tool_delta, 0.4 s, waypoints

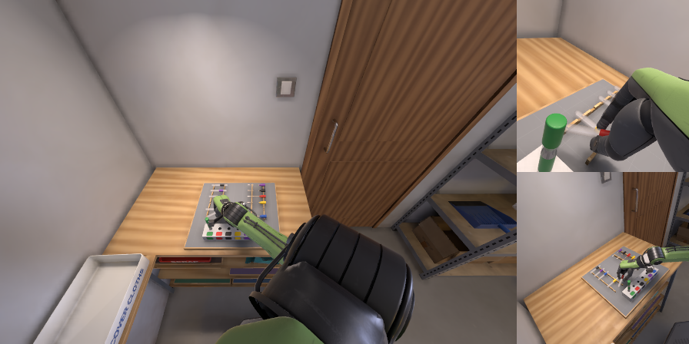R -190 672 435, -34 94 11, -34 -23 91, 2, tips 15 35 125, 16 60 125, 7 44 71, -10 40 63. Base. Head -51 44. Camera 759, 0 69 72, 100 0 0

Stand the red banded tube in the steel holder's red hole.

R495479465489461434498t500502500i500499499m500500501r500500501
